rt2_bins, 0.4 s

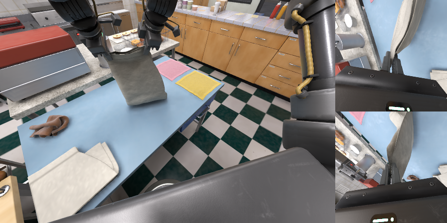R 642 -52 1204, 47 28 -83, -87 0 -50, 5. L 646 102 1197, 49 -5 -87, -87 0 -49, 7. Base. Head -14 52. Camera 124 -19 1422, 60 -15 -78, -25 -97 0

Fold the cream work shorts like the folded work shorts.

0 108 127 107 128 139 128 255 107 127 107 128 139 128 238 128 128 128 128 128
